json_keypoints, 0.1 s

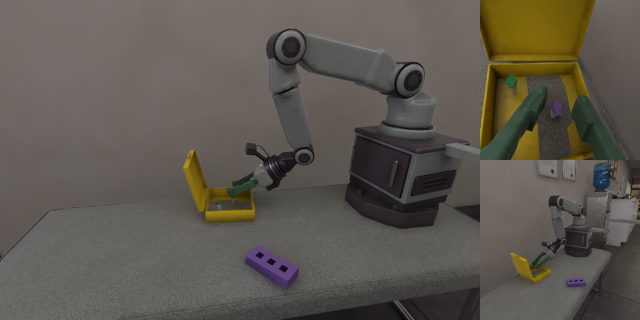R 422 -133 60, 68 -47 -57, -57 -82 0, 30. Camera 600 477 395, -28 -89 -37, -95 30 -1
{"arm": {"points": [341.2, -76.3, 128.5, 436.7, -112.1, 60.5, 408.1, -153.0, 60.3]}}

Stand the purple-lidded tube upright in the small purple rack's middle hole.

{"arm": {"points": [345.4, -79.2, 118.2, 440.8, -114.9, 50.1, 412.2, -155.9, 49.8]}}
